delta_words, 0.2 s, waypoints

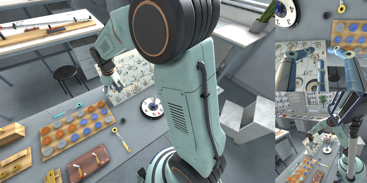R -136 516 420, 1 100 3, -100 2 -5, 42, tips 0 -30 146, 25 14 146, -25 15 146. Base. Camera 1540, 0 78 63, 100 0 0

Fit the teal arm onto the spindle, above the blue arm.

R left 61 down 12 away 2 tipnear 1 ccw 1 tipleft 1 close 1t500500500i500499500m500500500
